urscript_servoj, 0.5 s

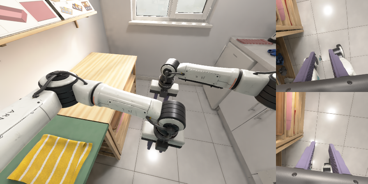R joints 84 28 -94 86 -97 79 70, 521 -121 861, 6 3 -100, -21 -98 -4, 40. L joints 82 -2 -97 104 -99 88 95, 289 -73 862, 1 4 -100, -21 -98 -4, 40. Torso joints 367. Base. Head 0 45. Camera 151 0 1338, 71 0 -71, 0 -100 0
servoj([1.4610, 0.4950, -1.6381, 1.4978, -1.6938, 1.3850, 1.2250]) # right
rq_move(175) # right
servoj([1.4293, -0.0432, -1.6881, 1.8132, -1.7350, 1.5399, 1.6595]) # left
rq_move(175) # left
set_torso([0.367])
set_base([0.000, 0.000, 0.0000])
set_head([0.0014, 0.7868])

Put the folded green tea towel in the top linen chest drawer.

servoj([1.4610, 0.4937, -1.6383, 1.4976, -1.6944, 1.3855, 1.2264]) # right
servoj([1.4294, -0.0391, -1.6884, 1.8169, -1.7355, 1.5394, 1.6594]) # left
set_base([0.000, -0.001, 0.2145])
set_head([0.0015, 0.7856])
